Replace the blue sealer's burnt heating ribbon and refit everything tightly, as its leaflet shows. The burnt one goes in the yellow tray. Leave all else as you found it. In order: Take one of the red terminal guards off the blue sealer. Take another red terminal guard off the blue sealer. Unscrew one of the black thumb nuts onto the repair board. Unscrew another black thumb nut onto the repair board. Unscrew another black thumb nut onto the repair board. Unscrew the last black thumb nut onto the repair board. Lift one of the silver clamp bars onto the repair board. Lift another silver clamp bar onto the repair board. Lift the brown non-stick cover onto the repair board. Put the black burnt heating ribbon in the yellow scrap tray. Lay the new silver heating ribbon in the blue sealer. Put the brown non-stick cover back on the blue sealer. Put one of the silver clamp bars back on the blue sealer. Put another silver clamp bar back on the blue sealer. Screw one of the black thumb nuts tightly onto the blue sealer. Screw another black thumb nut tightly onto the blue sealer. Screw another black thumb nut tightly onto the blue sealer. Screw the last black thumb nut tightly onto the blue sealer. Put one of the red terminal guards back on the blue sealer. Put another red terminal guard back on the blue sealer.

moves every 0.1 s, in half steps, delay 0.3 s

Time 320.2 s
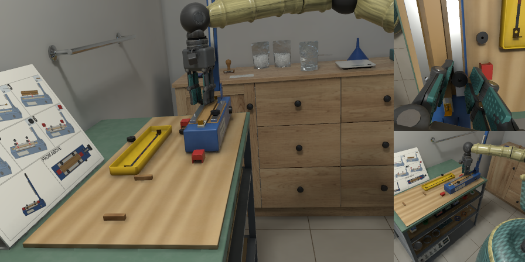C516 R498564559500600501406500534031e616501586

R500500500500400500500
R501500498500400500500
R501500498500398500500
R501498498500398500500
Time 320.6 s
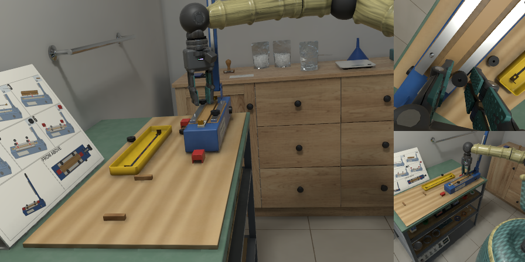C516 R498564559500600501409500459031e615505587

R499498497500400500482
R498500499501426498500
R500500500501464498500
R500500500500516500500
